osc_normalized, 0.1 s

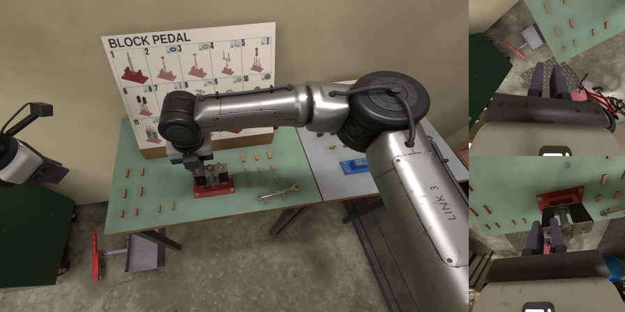R 486 52 138, 0 0 -100, 0 -100 0, 16. L 471 346 203, 13 -11 -98, -65 -76 0, 15. Base. Head -8 60. Camera 226 -9 604, 49 -7 -87, -14 -99 0

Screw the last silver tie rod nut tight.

[-0.005, 0.018, 0.000, 0.000, 0.001, 0.319, 0.67, 0.000, 0.000, 0.000, 0.000, 0.000, 0.000, 0.68, 0.000, 0.000, 0.000, 0.000, 0.000]
